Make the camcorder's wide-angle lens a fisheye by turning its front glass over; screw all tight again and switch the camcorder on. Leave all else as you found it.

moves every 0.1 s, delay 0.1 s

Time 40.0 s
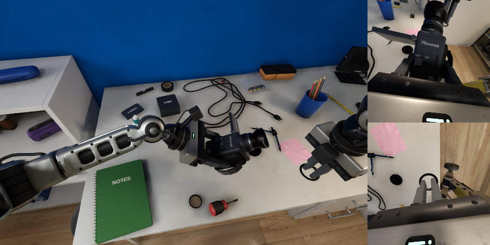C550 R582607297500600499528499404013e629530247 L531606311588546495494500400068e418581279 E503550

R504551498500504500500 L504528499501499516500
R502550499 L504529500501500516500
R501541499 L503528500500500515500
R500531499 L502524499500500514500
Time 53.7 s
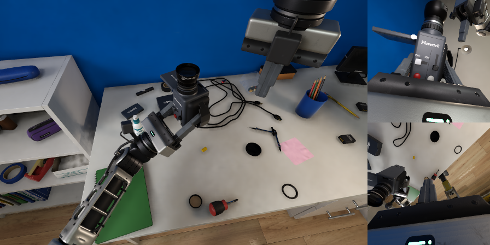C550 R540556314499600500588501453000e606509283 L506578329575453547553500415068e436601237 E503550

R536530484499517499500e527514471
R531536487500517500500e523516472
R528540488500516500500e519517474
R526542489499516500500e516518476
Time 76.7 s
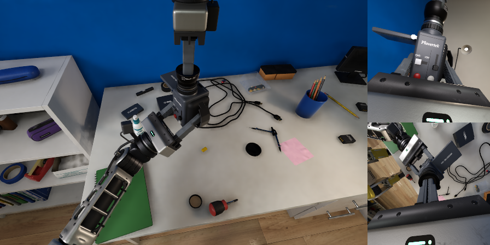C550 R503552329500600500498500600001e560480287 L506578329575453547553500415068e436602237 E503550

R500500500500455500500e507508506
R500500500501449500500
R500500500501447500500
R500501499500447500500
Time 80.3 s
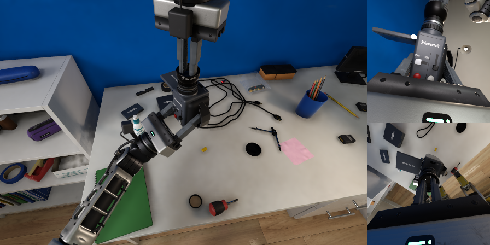C550 R503552329499600500585501447012e570504300 L506578329575453546553501415068e436601238 E503550

R500500500500553499500
R501500499500553499500e498488496
R501500499499553499500
R500500500499553499500
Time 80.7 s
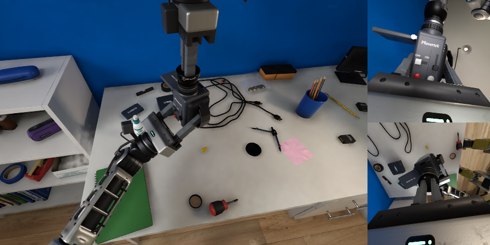C550 R503553329499600500520501402012e569501298 L506578329575453546553501415068e436602238 E503550

R500500500499554499500
R500500499500554499500
R501500499500553499500
R501500500500553500500e497488495
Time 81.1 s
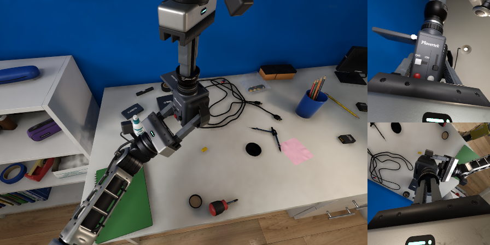C550 R503553329499600500442500419012e568497297 L506578329575453546553500415068e436602238 E503550

R501500500499553500500
R500500499499553499500
R500500499500553499500
R500500499500553499500
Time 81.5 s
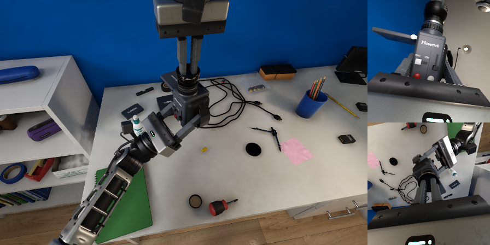C550 R503553329499600500401499486012e567492295 L506578329575453546553501415068e436601237 E503550

R501500500499553499500e493486493
R500500500499553499500
R500500499499553499500
R500500499499553499500
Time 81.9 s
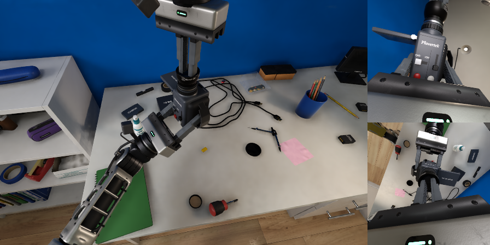C550 R503553329499600500422499562012e565487292 L506578329575453546553500415068e436601238 E503550

R500500499499553499500
R500500500500554500500
R500500500500552500500
R500500500499533500500
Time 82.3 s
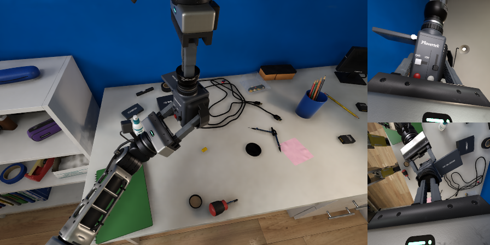C550 R503553329499600501489499599011e562482289 L506578329576453545551500414068e436601238 E503550

R500500500500513500500
R500500500500504500500
hold
L500499501500497500500
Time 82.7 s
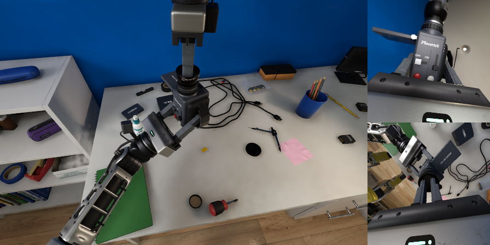C550 R503553329499600500507500600012e560480288 L506578329576453545551500414068e436601238 E503550

hold
hold
L500499500
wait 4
L500499501500497500500
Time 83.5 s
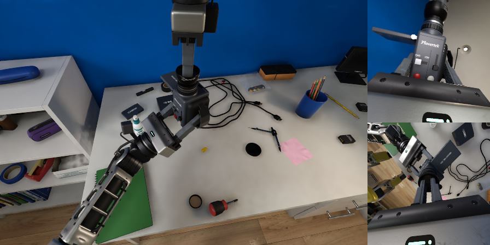C550 R503553329499600500507500600012e560481288 L506578329575453546552500415068e436601238 E503550

hold
hold
hold
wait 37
R500500499500502500494
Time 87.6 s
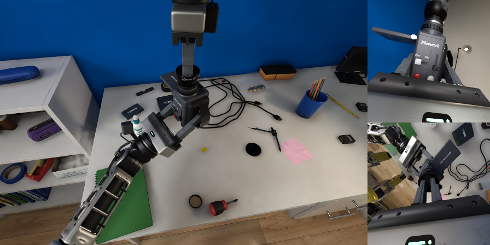C550 R503553329499600500507500600012e560481288 L506578329575453547553500415068e437602237 E503550

R500500499500502500494
R500500500500501500495 L501499499500500500500
hold
R500498500
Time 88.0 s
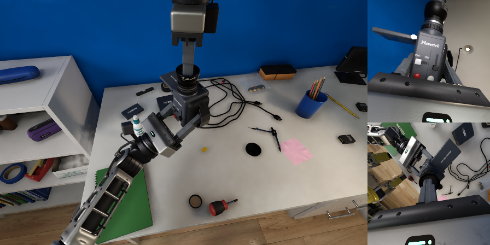C550 R503553329499600500509500600000e560480288 L506578329574454548554500416068e437602237 E503550

R500494500 L500499500500501499500
R501489499
R503483497
R511483491 L500500499500504501500
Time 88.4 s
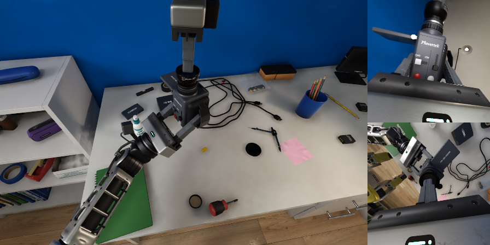C550 R503550329499600500509500600000e561480287 L506578329575453547553500415068e437602237 E503550

R525489481 L501503497497510503500
R535496473e534485477 L502506495494514505500
R538499469e537487474 L501507494493516505500
R538500468 L500507494493516505500
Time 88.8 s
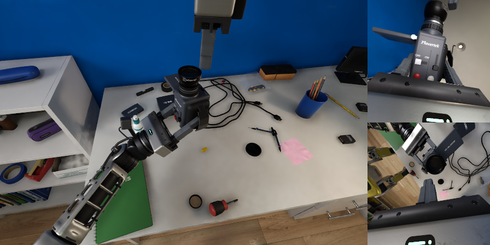C550 R513545321499600500509500600000e571474280 L507580328582459539542497409068e429600242 E503550

R539500469 L500507495493515506500
R540500469 L500507495493514508500
R539500469 L500508495492513509500
R531500474 L500508496492511510500
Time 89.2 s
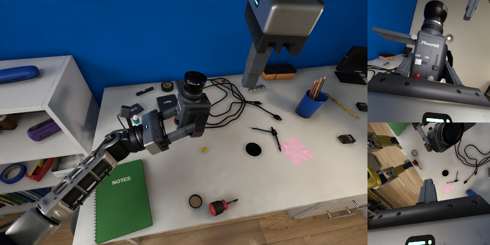C550 R530545307499600501509500600000e589472268 L507583326593471522520489403068e418595252 E503550

R516500487 L500508496492510511500
L499508496491509513500
L498508496491508513500
L498508496492507513500
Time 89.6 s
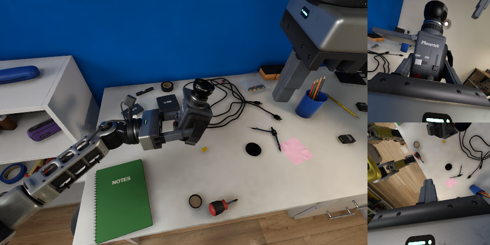C550 R538545301499600500509500600000e597473261 L507587324599491509507478403068e409588261 E503550

L499508496492506514500
L498508497492504515500
L497508497493502516500
L497508497493501516500
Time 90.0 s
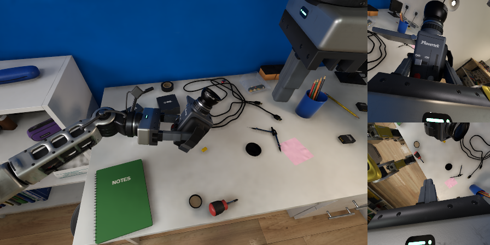C550 R538545301499600500509500600000e597473261 L506592322599515500505466406068e403579269 E503550

L498508497493500516500
L498508498493498516500
L497507498494497515500
L497505498495497512500
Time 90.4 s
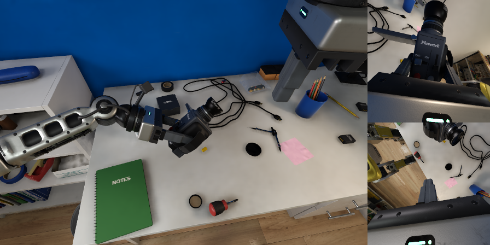C550 R538545301499600500509500600000e597473261 L505596321592540497515458410068e399569276 E503550

L498502499
L499500500500500501500
L500499500
hold
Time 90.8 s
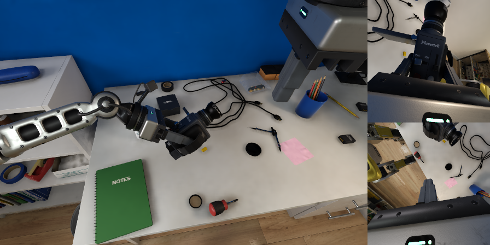C550 R538545301499600500509500600000e597473261 L504598320587550497522457413068e398565279 E503550

hold
L500499500500500499500
L500499500500500500500
L499502499498498506500
L497505498496495512500
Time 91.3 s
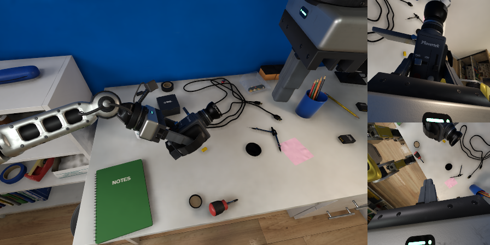C550 R538545301499600500509500600000e597473261 L504598320586551497524457413068e398565279 E503550

L496507499496493515500
L496507499497492515500
L496506499497491514500
L496506499497490514500
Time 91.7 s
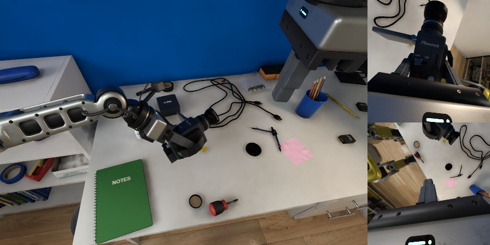C550 R538545301499600500509500600000e597473261 L502602320571570503543459419068e399560284 E503550

L496506499498489514500
L496505499499488513500
L496504499500487511500
L496504499501487511500
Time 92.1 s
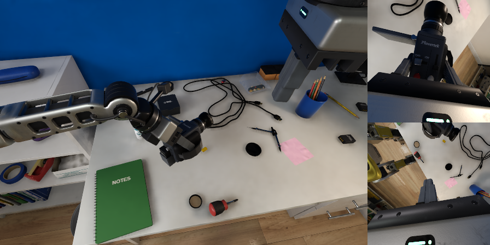C550 R538545301499600500509500600000e597473261 L500604320553584512564469430068e403558288 E503550

L496504500501486511500
L496504500502485510500
L495505499503485508500
L496505499504484507500
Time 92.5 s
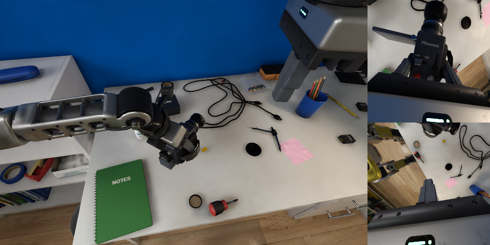C550 R538545301499600500509500600000e597473261 L499607319535591524582482446068e408559292 E503550

L496505499504484506500
L496506499505484505500e515506504
L496508500506484504500
L497511500507484504500
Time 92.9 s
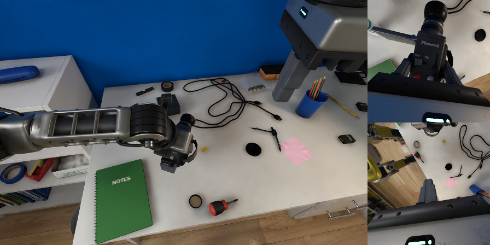C550 R538545301499600500509500600000e597473261 L497610319519591537594493468068e414562294 E503550

L497523499506486503500
L497534499504489502500
L498534499502494502500
L499527499
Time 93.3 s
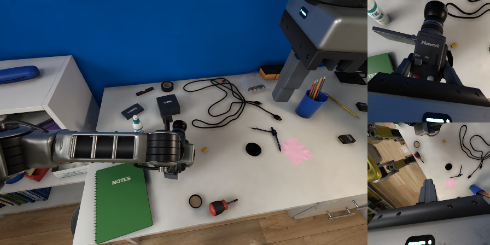C550 R538545301499600500509500600000e597473261 L495622319507588546599499487068e419569292 E503550

L499518500501500500500
L500512500
L500506499
L500501499
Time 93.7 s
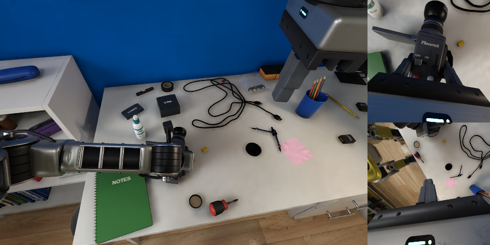C550 R538545301499600500509500600000e597473261 L495629319506588547599500487068e420573289 E503550

hold
hold
R500500500500500500540 L500502499499500500514
R500500500500500500540 L500502500499500500509
R500500500500500500540
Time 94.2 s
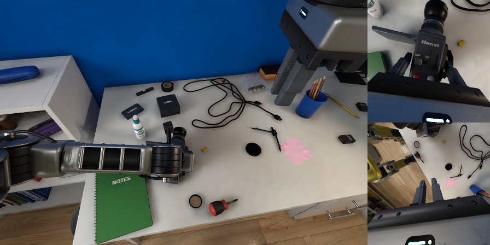C550 R538545301499600500509500600031e597473261 L495630319506588547599500487079e420573289 E503550

R500500500500500500520
hold
hold
L499496498
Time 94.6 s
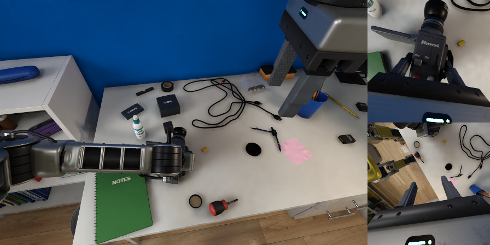C550 R538545301499600500509500600060e597473261 L495630319506588547599500487077e420573289 E503550

L499488493e498495503
L499483492499499503500
L500484495498499507500
L502488499497500511500e520493514
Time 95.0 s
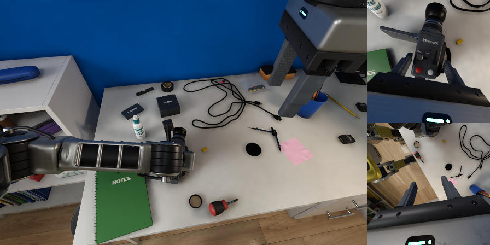C550 R538545301499600500509500600060e597473261 L495626317504589546599502487077e421572291 E503550

L502493502496500514500e527487519
L502496504495499515500e531484519
L502499505495499516500e532483517
L502500504496499513500e527486513
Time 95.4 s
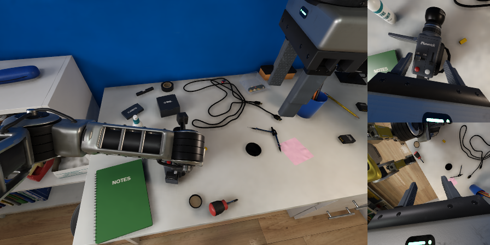C550 R538545301499600500509500600060e597473261 L496622318484590540597523487077e431567298 E503550

hold
hold
L499500500500500500500
L500500500
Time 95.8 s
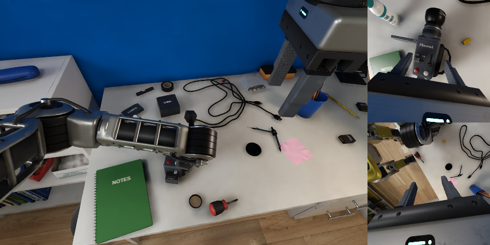C550 R538545301499600500509500600060e597473261 L496622318476589538594531487077e438563301 E503550

L500500500500500500475
hold
hold
hold
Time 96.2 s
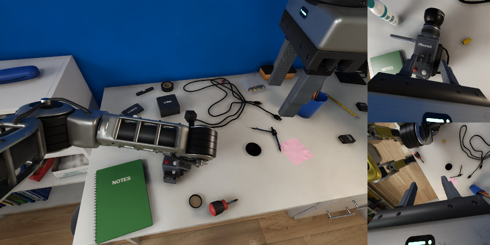C550 R538545301499600500509500600060e597473261 L496621318475589538594531487056e438563301 E503550

hold
L500501501500500500494
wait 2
L501501501500500500522
hold
L500501500
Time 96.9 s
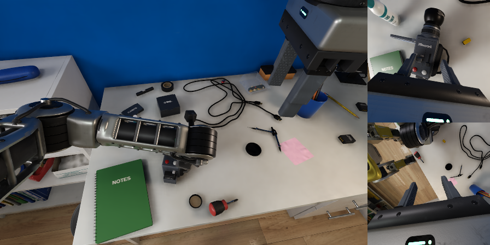C550 R538545301499600500509500600060e597473261 L496621319476589538594531487075e438563301 E503550

hold
L501496498
L503488495e504488506
L504478492501500498500e503477511
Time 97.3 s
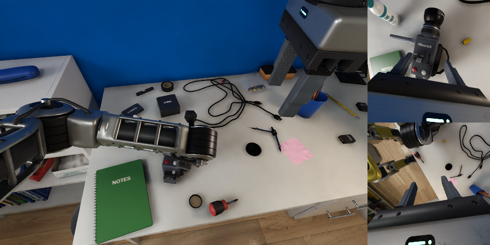C550 R538545301499600500509500600060e597473261 L496621318476589538594531487078e438563301 E503550

L504469488502500495500e498471513
L502463486502500493500e495465513
L501461486502501492500e492459512
L500468488501501493500e493469507
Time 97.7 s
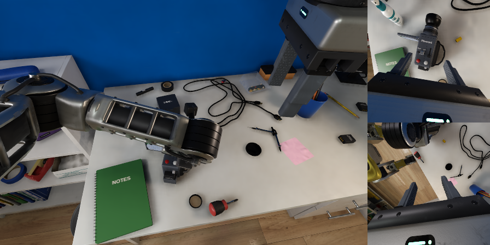C550 R538545301499600500509500600060e597473261 L498608313482590540596525488078e438550306 E503550

L499484494
L500497499
hold
hold
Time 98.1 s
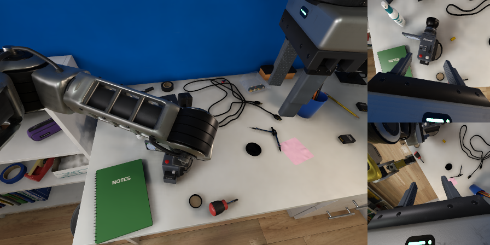C550 R538545301499600500509500600060e597473261 L498600310488590541597519487078e436542308 E503550

hold
hold
hold
hold
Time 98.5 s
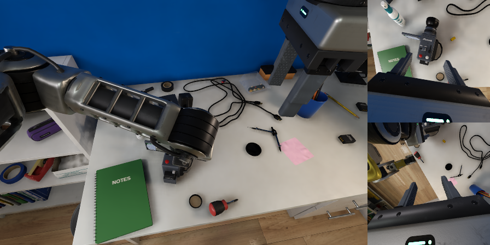C550 R538545301499600500509500600060e597473261 L498600310487590541597519487078e436542308 E503550

hold
hold
hold
hold
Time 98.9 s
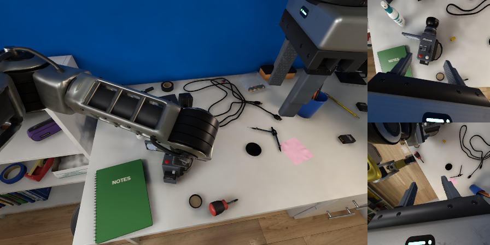C550 R538545301499600500509500600060e597473261 L498600310487590541597519487078e436542308 E503550

done
